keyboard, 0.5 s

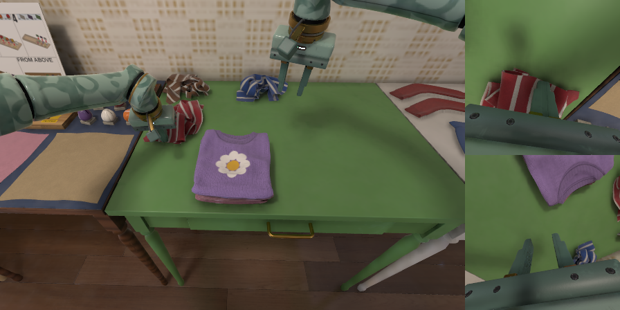R 135 250 459, 0 99 17, -94 -6 34, 34. L -209 437 498, 1 96 28, -100 4 -8, 0. Base. Head 0 46. Camera 1253, 0 72 70, 100 0 0

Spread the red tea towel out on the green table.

L> a2 r31 w4 i1 z44
